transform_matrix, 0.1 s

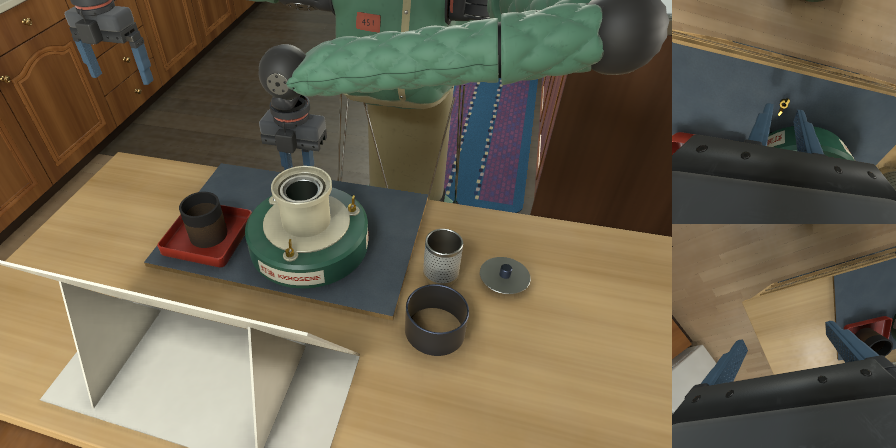R 652 -387 225, 0 0 -100, 0 100 0, 110. L 654 -35 59, 0 0 -100, -3 100 0, 30. Camera 1367 336 663, -67 -29 -68, -34 94 -6
right matrix: -1.000 0.000 -0.002 0.652 0.000 1.000 0.001 -0.387 0.002 0.001 -1.000 0.225; gripper: 0.110
left matrix: -0.999 -0.032 0.004 0.654 -0.032 0.999 0.001 -0.035 -0.004 0.001 -1.000 0.059; gripper: 0.030

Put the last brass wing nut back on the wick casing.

right matrix: -1.000 -0.001 -0.002 0.653 -0.001 1.000 0.002 -0.387 0.002 0.002 -1.000 0.224
left matrix: -0.999 -0.032 0.003 0.654 -0.032 0.999 0.001 -0.035 -0.003 0.000 -1.000 0.036
